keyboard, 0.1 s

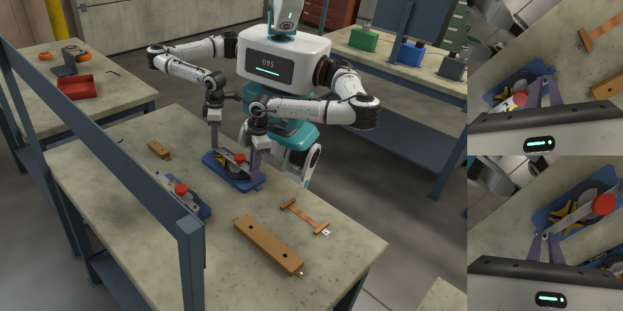R -46 789 1106, 0 100 0, 2 0 -100, 16. L 99 790 948, 0 100 0, 29 0 -96, 16. Base. Camera 862, 2 61 79, 100 -3 0

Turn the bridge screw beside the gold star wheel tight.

R> q13 L> q13
